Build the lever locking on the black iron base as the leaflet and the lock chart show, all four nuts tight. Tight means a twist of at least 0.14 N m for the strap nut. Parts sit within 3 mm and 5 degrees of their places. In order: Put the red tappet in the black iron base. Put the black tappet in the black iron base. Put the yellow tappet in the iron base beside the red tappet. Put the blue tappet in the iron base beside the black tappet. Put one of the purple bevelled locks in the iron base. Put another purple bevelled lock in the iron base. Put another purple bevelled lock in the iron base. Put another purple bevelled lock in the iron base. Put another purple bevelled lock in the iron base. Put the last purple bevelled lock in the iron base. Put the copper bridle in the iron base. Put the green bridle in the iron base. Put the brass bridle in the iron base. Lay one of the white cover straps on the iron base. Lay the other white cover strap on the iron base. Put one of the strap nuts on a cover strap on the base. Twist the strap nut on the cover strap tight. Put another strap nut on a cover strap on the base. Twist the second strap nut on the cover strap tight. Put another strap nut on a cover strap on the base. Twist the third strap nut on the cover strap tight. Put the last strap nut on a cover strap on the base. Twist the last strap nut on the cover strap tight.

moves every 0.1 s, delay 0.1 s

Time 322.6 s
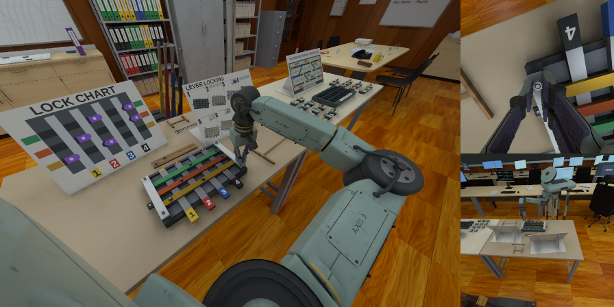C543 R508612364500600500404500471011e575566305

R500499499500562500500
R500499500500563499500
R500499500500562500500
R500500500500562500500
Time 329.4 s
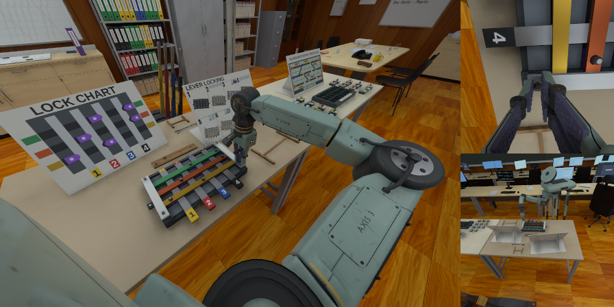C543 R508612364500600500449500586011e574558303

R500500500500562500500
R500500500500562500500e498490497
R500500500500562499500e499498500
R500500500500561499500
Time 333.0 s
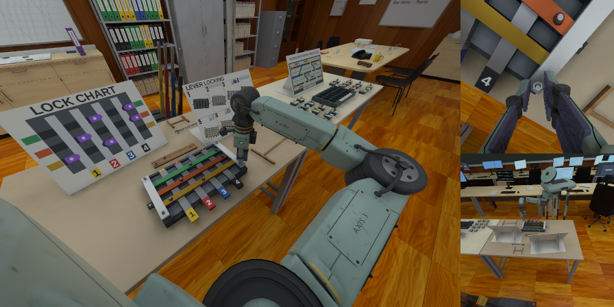C543 R508612364500600500512500599019e575566305

R501500500500438500500
R500500500500438500500e500501500
R500500501500437500500e499494499
R500500500500438500500
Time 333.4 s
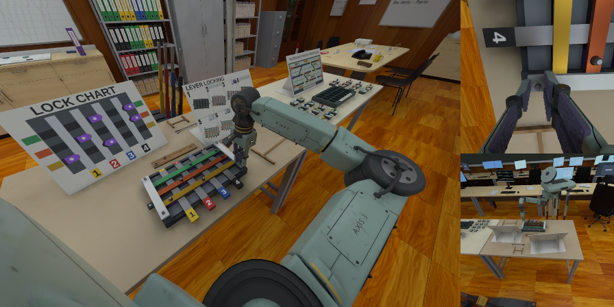C543 R508612364500600500430500572019e575566304

R500500500500438500500
R500500500500438500500e499499501
R500500500500443499481e499492499
R500500500500463499500
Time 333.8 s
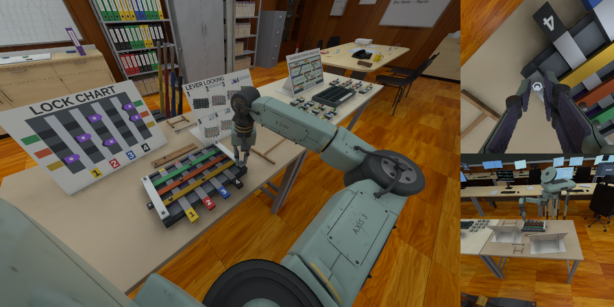C543 R508612364500600500401500490019e575566304

hold
hold
hold
hold
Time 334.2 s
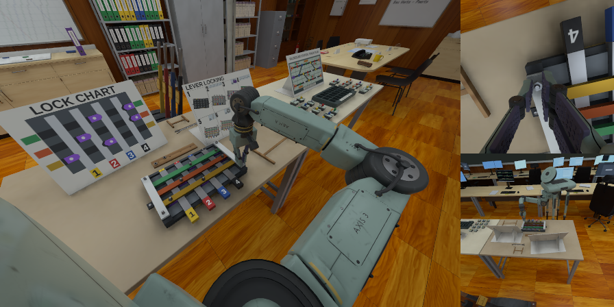C543 R508612364501600500409501458012e575564305

hold
hold
hold
hold
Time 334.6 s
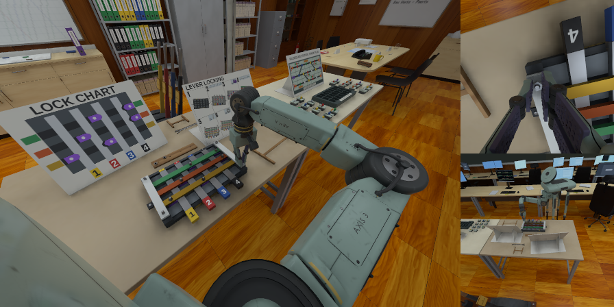C543 R508612364501600500409501458012e575565305

R500500501500524500500
R500500501500549500500
R500500501501561500500
R500500500501562500500
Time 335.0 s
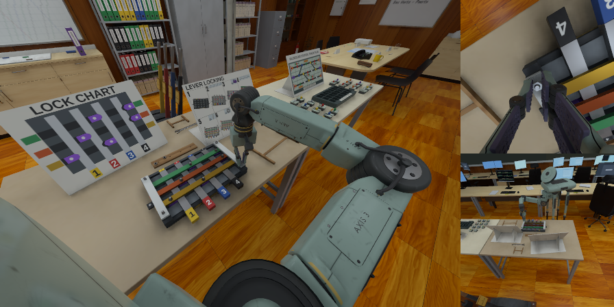C543 R508612364501600500400500491012e574562304

R500500500501562500500
R501500500500562500500
R501500500500563500500
R500500500500561500500
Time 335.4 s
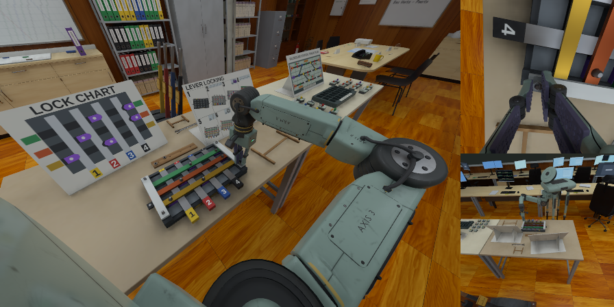C543 R508612364500600500431500573012e574556302

R500500500500562499500e497486497
R500500500500562499500e499495499
R500500500500562499500
R500500500500562500500e500500500
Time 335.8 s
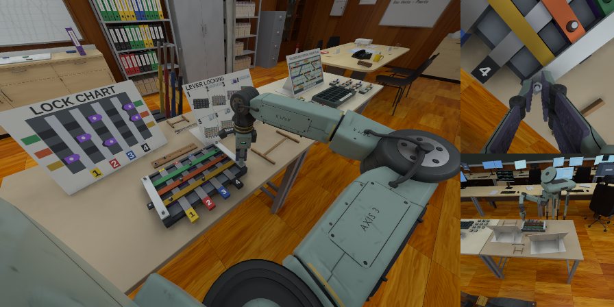C543 R508612364500600500513500599012e573552301

R500500500500563500500e500500500
R500500500500561500500e501502500
R500500499500562499500e500501501
R500500499500561499500
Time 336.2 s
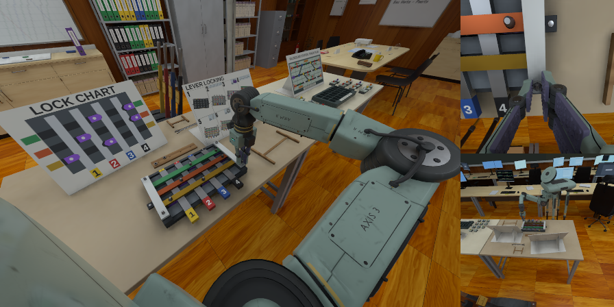C543 R508612364500600500586500550012e573551301

R500500499500562500500e500500500
R500500500500561500500e500500500
R500500500500562500500e501504501
R500500500500562500500e500502501
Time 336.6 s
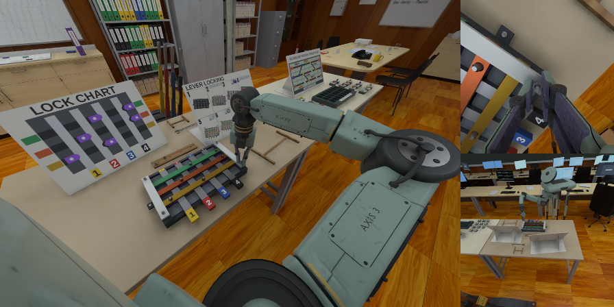C543 R508613364500600500594500465012e573551301

R500500500500561500500e500502501
R500500500500561500500e500502501
R500500500500562500500
R500500500500558500510
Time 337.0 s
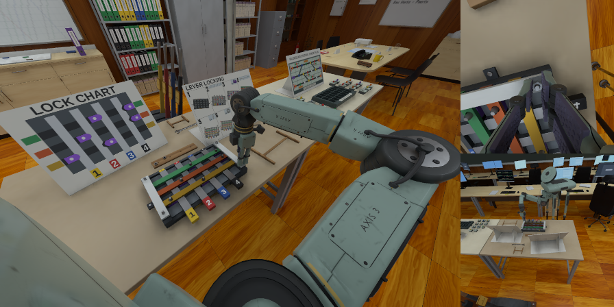C543 R508613364500600500531500405012e573552301

R500500500500537500507
R500500500500514500500
R500500500
hold
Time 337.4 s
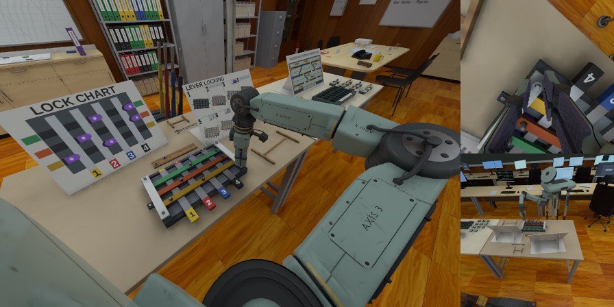C543 R508613364500600500476500403019e572547300

hold
R500500500500476500500
R500500500500453500500e504518505
R500500500500443500500
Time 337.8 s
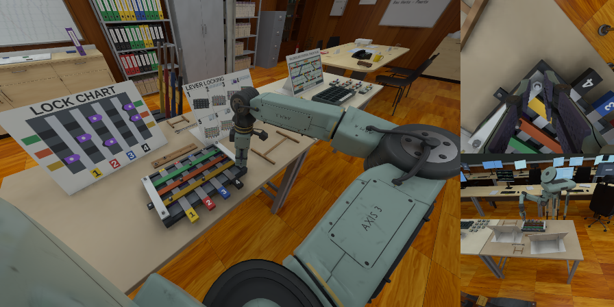C543 R508612364500600500497500400019e572548300

R499500500500442500500
R500500500500442500500
R500500500500442500500
R500501500500443500500
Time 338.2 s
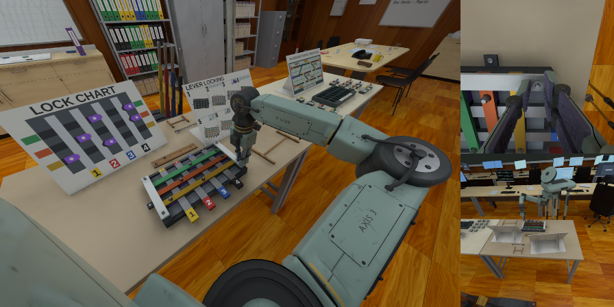C543 R508612364500600500573500432019e574556302

R499500500500444500500
R500500500500442499500e501516505
R500500500500443500500
R500501500500442500500
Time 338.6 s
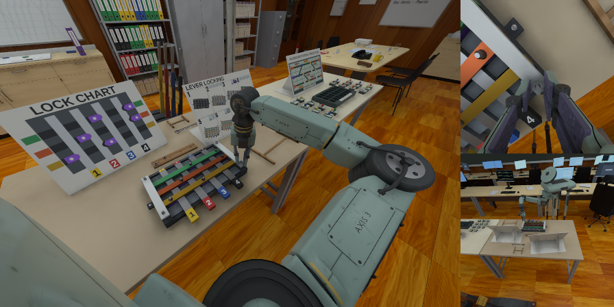C543 R508612364500600500600500507019e575562304

R500501499500442500500
R500500499500443500500e499497500
R500500500500444500500
R501499500500442500500
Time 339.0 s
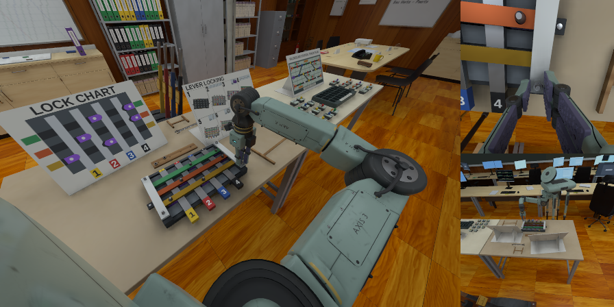C543 R508613364500600500562500579019e575565304

R500500500500443500500
R500500500500442500500e499493499
R500500500500442499500
R501500500500443499500
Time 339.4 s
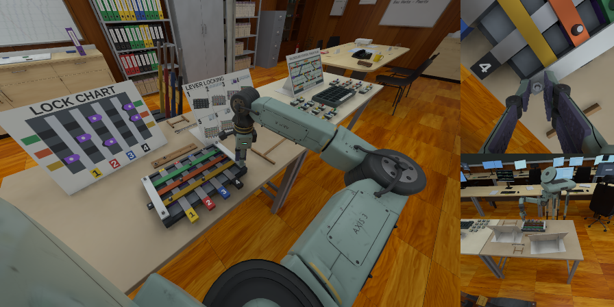C543 R508612364500600500484500599019e575566305

R500500500499442500500e500506502
R500500501499442500500e500492498
R500500500500443500500
R500500500500442500500
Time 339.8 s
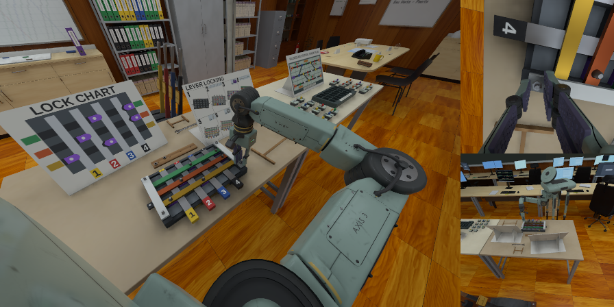C543 R508612364501600500416501554019e575565305

R500500500500442501500e501508501
R500500501500444500500e500493498
R501500500500447500500
R500500500500467500500
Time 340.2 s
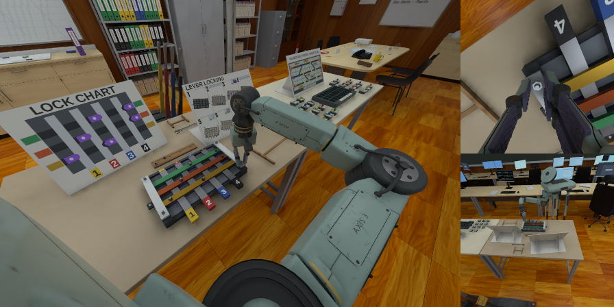C543 R508612364500600500403500475019e575565305

R500500500500486500481
R500500500
hold
hold
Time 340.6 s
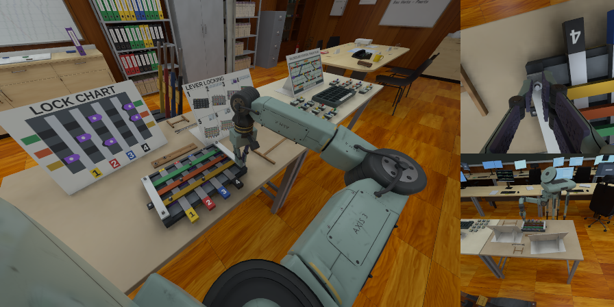C543 R508612364500600500411500455012e575565305

hold
hold
hold
hold
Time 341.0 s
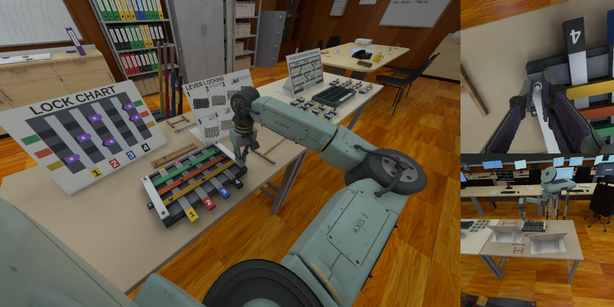C543 R508612364500600500411500455011e575565305

R500500500500504500500
R500500500500524500500
R500500500500547500500
R500500500500558500500
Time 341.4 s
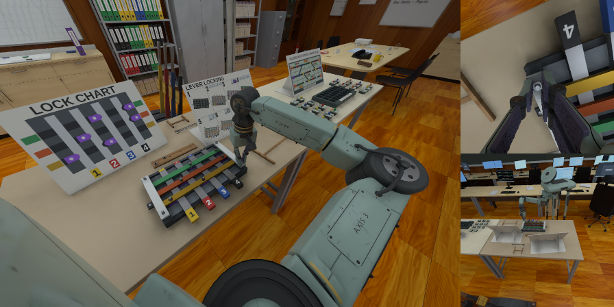C543 R508612364500600500403500477011e575565304

R500500500500560500500
R500500500500561500500
R500500500500561500500
R500500500500560500500
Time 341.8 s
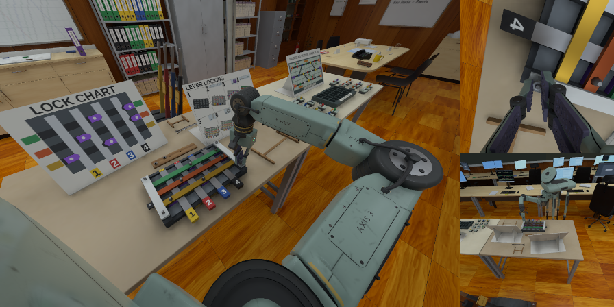C543 R508612364500600500420500560011e574559303

R500500500500561500500
R500500500500560500500
R500500500500561500500e498489497
R500500500500560500500e499497500
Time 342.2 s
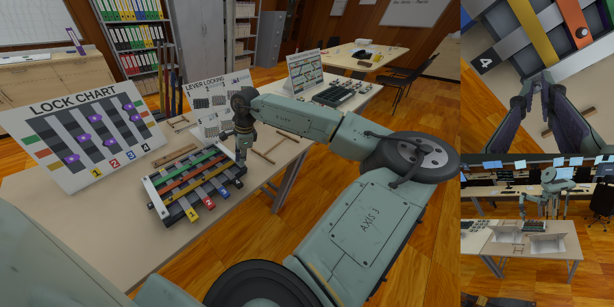C543 R508612364500600500495500600011e573552301

R500500500500561500500e499498500
R500500500500560500500e500502501
R500500500500561499500
R500500500500561499500e500501501
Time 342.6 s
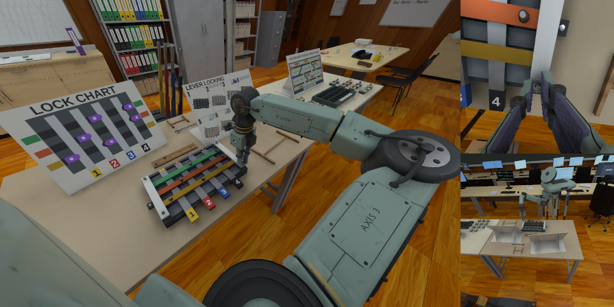C543 R508613364500600500574500567011e573552301

R500500500500560500500e500502501
R500500500500560500500e498496500
R500500500500559500500e500502501
R500500500500554500500
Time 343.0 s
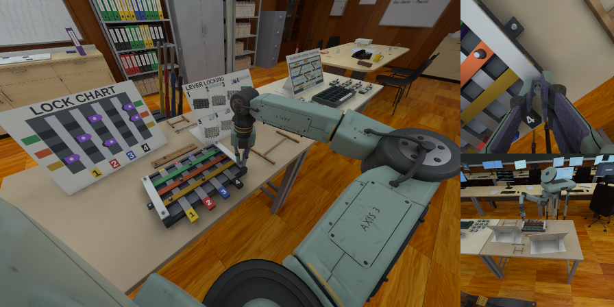C543 R508613364500600500599500486011e573551301

R500500500500546500500e498496500
R500500500500536500500e500504502
R500500500500530500500e502508502
R500500500500523500500
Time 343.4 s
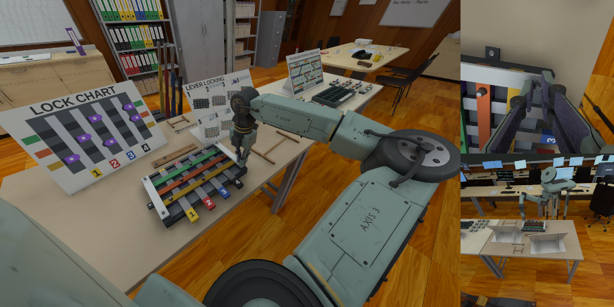C543 R508613364500600500572500431010e573551301

R500500500500516500500
R500500500500509500500
hold
hold
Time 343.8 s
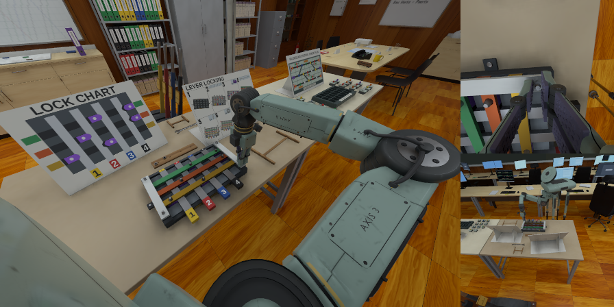C543 R508613364500600500558500419010e573552301

R500500500500501500510
hold
R500499500
hold
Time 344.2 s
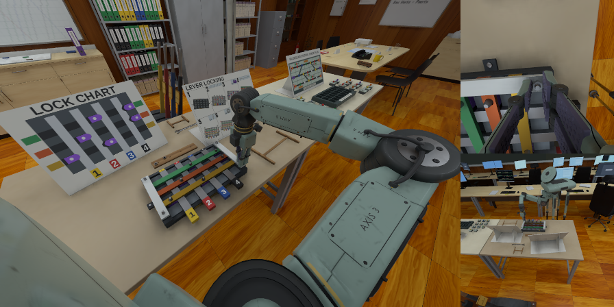C543 R508613364500600500558500418018e573551301

R500498500
R499490500
R496479501500498500500
R483473504500486500500
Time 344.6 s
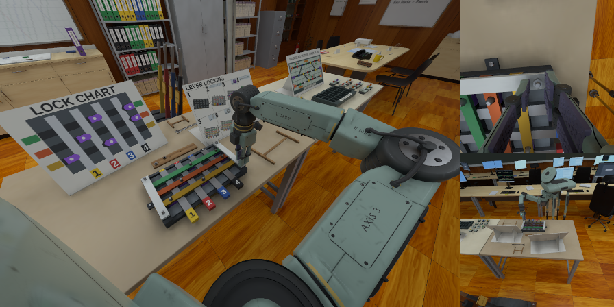C543 R508610364500600500558500418021e573551301

R469474506500473500500
R461485507500465500500
R460495508500463499500e475509530
R460500508500461500500
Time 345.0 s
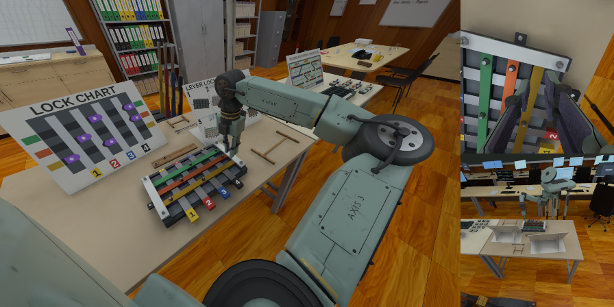C543 R495601367500600500585500447021e566548308

R461500508500461500500
R464500507500461500500
R466500506500462500500
R467501507500462501500
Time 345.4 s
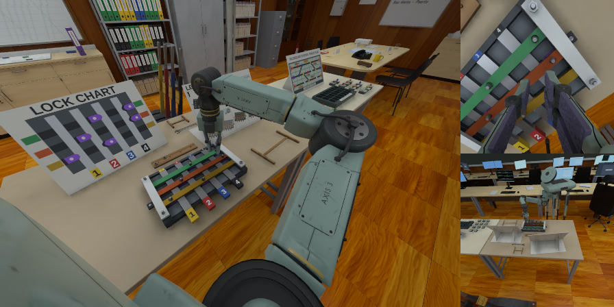C543 R479601370501600499600499501021e554552320

R467500507500461501500
R468500506500462500500
R469500506501462500500
R468501506501461500500
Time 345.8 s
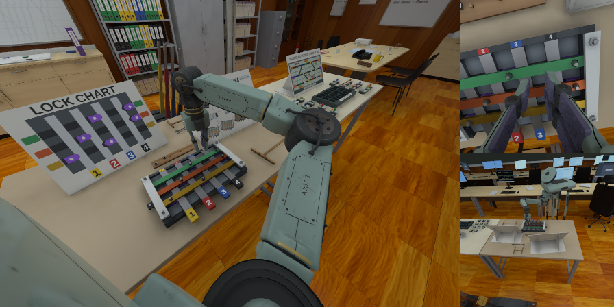C543 R465601372501600499584500554021e543555327

R468500506500461501500
R468500506500461501500
R468500506500462500500
R467501506500461500500
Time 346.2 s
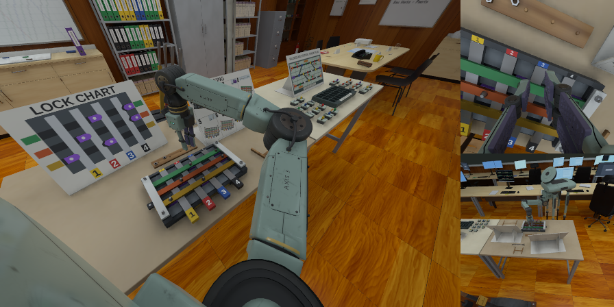C543 R452601375500600499541500591021e531558333

R467500507501462500500
R465500507501461501500
R464500507500461501500
R462503507500461500500
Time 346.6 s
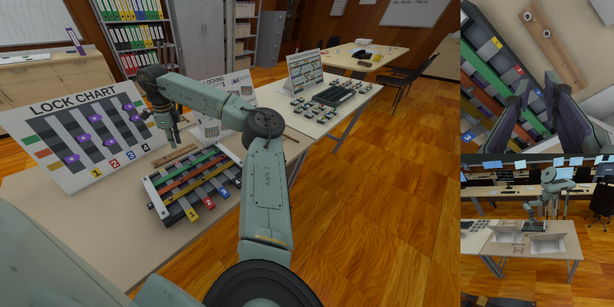C543 R437601378500600500487500599021e517559337

R462507507500461500500
R468520506501462500500
R476532505501465501500
R487535503501476501500
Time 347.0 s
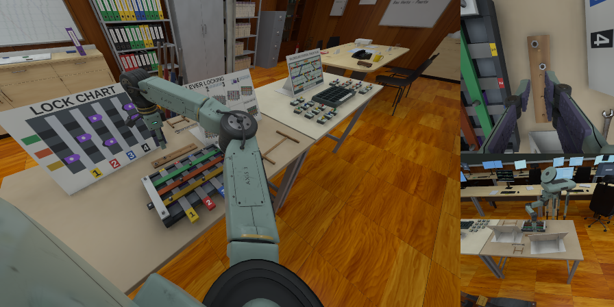C543 R423607381501600500436501577021e501562338

R496528501500488501500
R500515500
R501505500
hold
